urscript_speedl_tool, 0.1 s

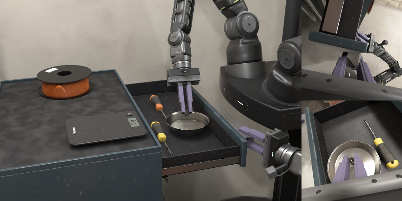R 112 585 1281, 6 77 -64, -100 1 -9, 13. L 276 601 1123, -58 0 81, 0 -100 0, 24. Camera 665, -1 39 92, 100 2 0

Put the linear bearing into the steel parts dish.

speedl(in_tool([0.000, 0.000, 0.000, 0.00, 0.00, 0.00]), a=5) # right
rq_move(254) # right
speedl(in_tool([0.000, 0.000, 0.000, 0.00, 0.00, 0.00]), a=5) # left
rq_move(255) # left
